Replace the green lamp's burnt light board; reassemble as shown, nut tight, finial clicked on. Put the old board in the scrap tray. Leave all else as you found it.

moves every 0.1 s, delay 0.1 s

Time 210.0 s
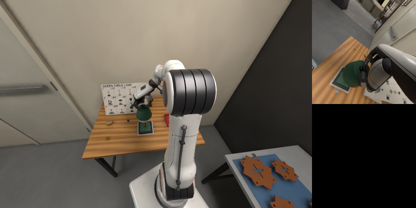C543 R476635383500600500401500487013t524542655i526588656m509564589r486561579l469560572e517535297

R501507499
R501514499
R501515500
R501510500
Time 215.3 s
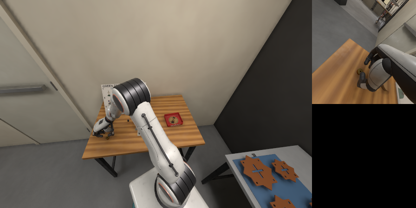C543 R399691358500600500401500487019t524538654i524596657m509562605r486557594l470556585e480553316

hold
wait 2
R502505501
R504512501
R503514501
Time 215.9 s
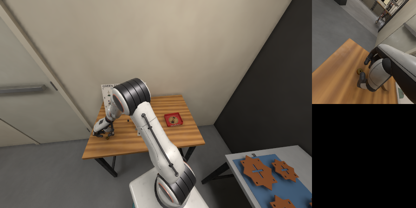C543 R399692358500600500401500487019t524538654i524596657m509562605r486557594l470556585e480553316

R502511500
R501510500
R501509499
R501506499
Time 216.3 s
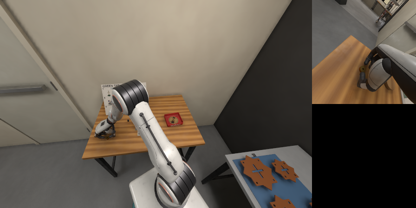C543 R399697358500600500401500487019t524538654i524596657m509562605r486557594l470556585e478556319

hold
R502500500
Rt500504500i500498500
Rt500506500i500496500
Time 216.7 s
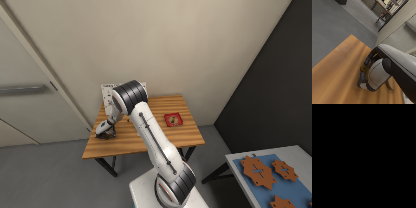C543 R399699358500600500401500487019t524538654i524595656m509562605r486557594l470556585e478557319

hold
Ri500496501
Ri500496501
Ri500496501
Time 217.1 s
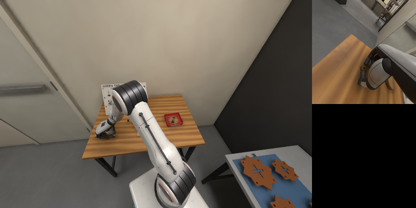C543 R399699358500600500401500487012t524544655i525591656m509562605r486557594l470556585e478557319

Rt500502500i501495500
Rt500498500i500499500
Rt500501499i500498499m500500499r500500499l500500499
Rt500504498i500496498m500500496r500500496l501500496
Rt501507498i501495498m500499495
Rt501506498m500500495r500500496l501501496
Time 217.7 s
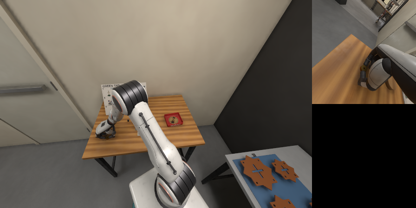C543 R399699358500600500401500487010t524544654i525588656m509562604r486557593l470556584e478557319

Rt501506498i501494498m500500495r500500496l501501496
Rm500500496r500500496
Rm500500496r500501496l500501497
Rm500500496r500501496l500501497
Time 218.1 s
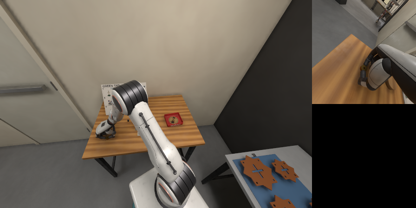C543 R400699358500600500401500487008t525545654i525588656m509562597r486557587l470557578e478557319

R501496499
R501492499m500500496r499501496l500501497
R501487500
R501483500i501494498m500501497r499501497l500501497
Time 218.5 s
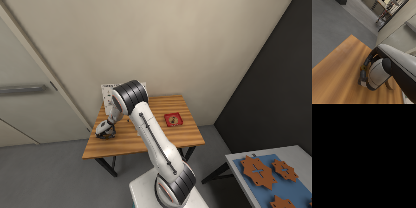C543 R400698358500600500401500487008t525545654i525587656m509562593r486558583l470558575e478556319

R502470500
R503456501500499500500m500502498r500502498
R506447502500498500500
R509446502499497500500
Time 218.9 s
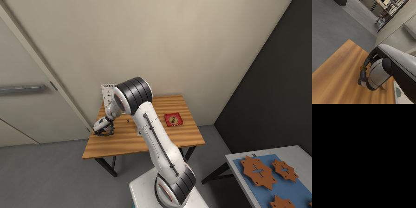C543 R400685358500600501401500486009t525545654i525587656m509563590r486559580l469559572e483550313

R513446503499495500500
R517447505499494499500
R522448507499494499500
R526451507499493499500
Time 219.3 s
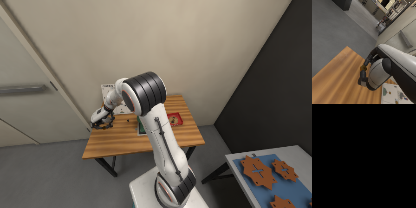C543 R405662360499600501402499480009t525545654i525587656m509564589r486560580l469559572e493542306

R531454509499493499500
R535457511499493499500
R539461512499492499500
R542466512499492499500
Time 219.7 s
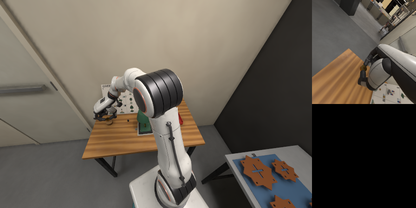C543 R418642364499600501404499471009t525545654i525587656m509564589r486560580l469559572e502538300

R545470514499492498500
R547474514498492498500
R549478515498492498500
R551483516499492498500
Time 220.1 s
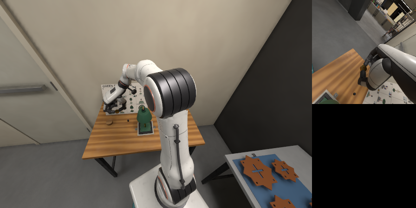C543 R436629370498600501409499460009t525545654i525587656m509564589r486560580l469559572e508536299

R553489516499491498500
R553494516499490498500
R552500516499489498500
R550505515499488498500
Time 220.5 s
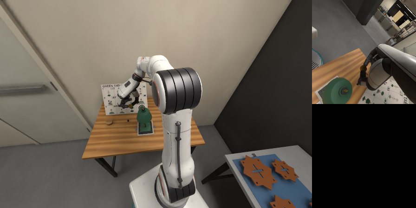C543 R458624377498600501415499448009t525545654i525587656m509564589r486560580l469559572e512537302

R538512512499489498500
R524515508499492498500
R511511503499496498500
R504504500
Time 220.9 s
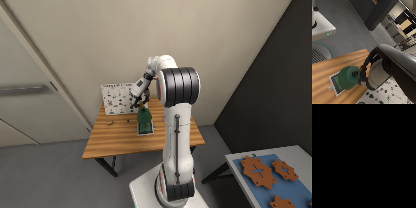C543 R474628382498600501423499436009t525545654i525587656m509564589r486560580l469559572e514540309

hold
hold
hold
R501502500
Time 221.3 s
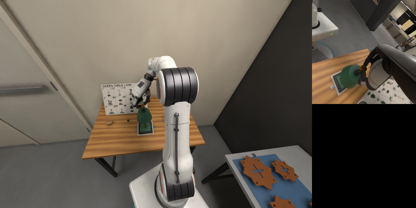C543 R475629382500600500424500435009t525545654i525587656m509564589r486560580l469559572e514540310

R501505501
R501505501
R501505500
R500505499
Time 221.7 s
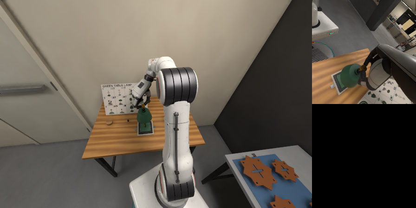C543 R476631383500600500424500435009t525545654i525587656m509564589r486560580l469559572e513541311

R500504499
R501502499
hold
hold
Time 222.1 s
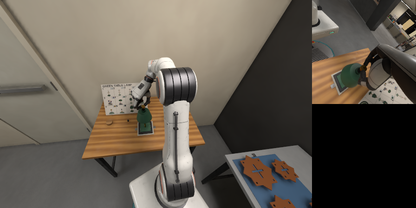C543 R476633383500600500424500435009t525545654i525587656m509564589r486560580l469559572e513541312

R501504499
R500508499
R500509499
R501507499
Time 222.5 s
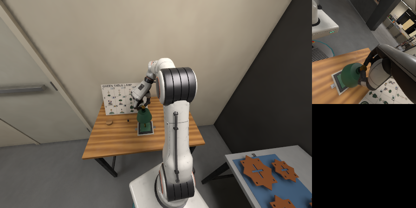C543 R476635383500600500424500435009t525545654i525587656m509564589r486560580l469559572e513541312

R501503499
hold
hold
R502500500500513500500
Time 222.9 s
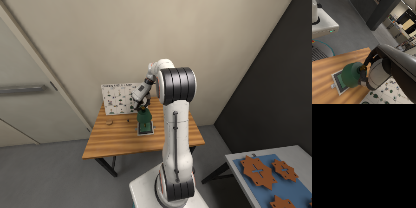C543 R475637383500600500424500435009t525545654i525587656m509564589r486560580l469559572e513541313

R502499500500528500500
R503499500501538500500
R503499500501543500500
R504498500501546501500
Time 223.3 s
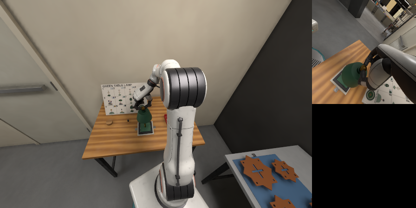C543 R476637383501600499404501473009t525545654i525588656m509564589r486560580l469559572e516538305

R504498499501545501500
R504498499501542500500
R503498498502538500500
R502499498502535500500
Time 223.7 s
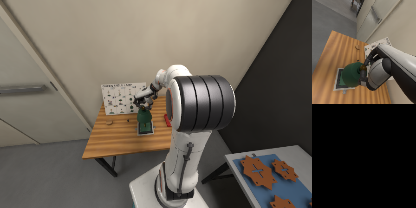C543 R477637383500600498407501537009t525545654i525587656m509564589r486560580l469559572e518533286

R502498498502531500500
R501498498502527500500
R501499498501524500500
R501499498501521500500
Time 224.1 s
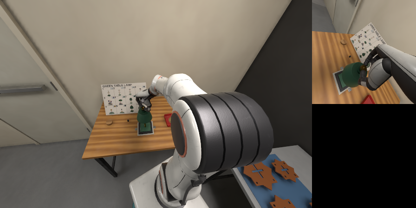C543 R477637383500600499433500574009t525545654i525588656m509564589r486560580l469559572e520532271

R501499498501519499500
R500499498501517499500
R500499498501516499500
R501499498500515500500
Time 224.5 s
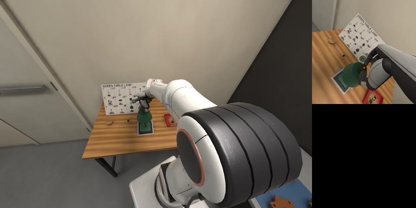C543 R477637383500600500456500590009t525545654i525588656m509564589r486560580l469559572e521532265

R500499498500514500500
R500500498500514499500
R501500498500515499500
R501500498500516500500
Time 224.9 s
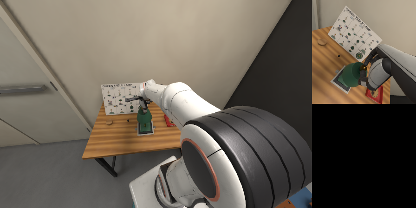C543 R477637382500600500477500597009t525545654i525588656m509564589r486560580l469559572e523533263

R500500498500517499500
R500500498500520499500
R500500498500524499500
R500501498499530499500
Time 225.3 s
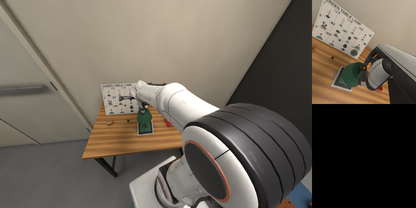C543 R477637382499600500505500600009t525545654i525588656m509564589r486560580l469559572e524533264

R499501498499535499500
R499501498499541499500
R499501497499545499500
R498502497498549499500
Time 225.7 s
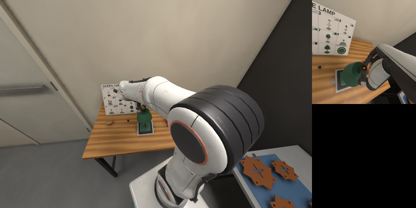C543 R477637382499600501558500581009t525545654i525587656m509564589r486560580l469559572e520532273

R497502498498551499500
R497502498497552499500
R497502498497553499500
R497502498497552500500
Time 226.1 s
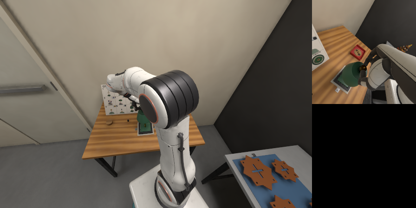C543 R477636381499600502598500518009t525545654i525587656m509564589r486560580l469559572e506535291

R497502499497552500500
R498501499498552500500
R498502500498552501500
R498501500498552502500
